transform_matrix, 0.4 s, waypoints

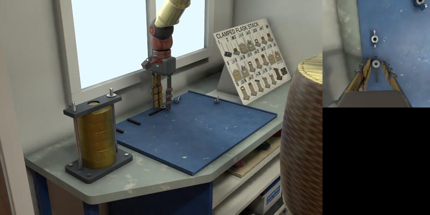R 766 -86 36, 1 0 -100, -100 -8 -1, 38. Base. Camera -200 819 568, 68 -63 -38, -69 -73 -3
matrix: 0.084 -0.996 0.008 0.766 -0.997 -0.083 0.004 -0.086 -0.003 -0.008 -1.000 0.036; gripper: 0.038
base: 0.000 0.000 0.000

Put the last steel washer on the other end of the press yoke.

matrix: 0.084 -0.996 0.009 0.766 -0.996 -0.084 0.003 -0.086 -0.002 -0.009 -1.000 0.036; gripper: 0.000
